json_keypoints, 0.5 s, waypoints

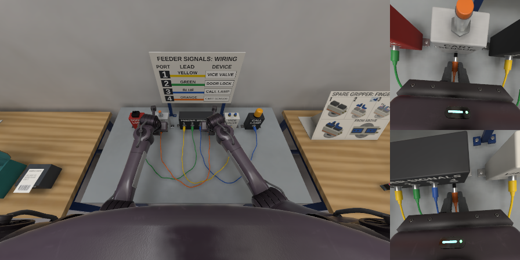R 592 -84 54, 42 3 -90, 0 -100 -4, 13. L 592 202 54, 42 0 -91, 0 -100 0, 13. Base. Head 0 55. Camera 128 0 724, 57 0 -82, 0 -100 0
{"right": {"points": [541.4, -87.8, 163.0, 592.4, -67.2, 55.0, 592.3, -100.7, 53.8]}, "left": {"points": [542.0, 201.7, 162.6, 592.4, 184.9, 53.7, 592.5, 218.2, 53.7]}, "base": [0.0, 0.0, 0.000], "head": [0.000, 0.961]}

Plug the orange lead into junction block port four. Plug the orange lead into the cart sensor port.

{"right": {"points": [553.2, -88.0, 164.4, 603.4, -74.2, 55.9, 603.3, -94.5, 55.1]}, "left": {"points": [552.5, 201.4, 163.6, 603.3, 190.9, 54.9, 603.4, 211.2, 54.9]}, "base": [0.7, 0.0, 0.000], "head": [-0.003, 0.961]}
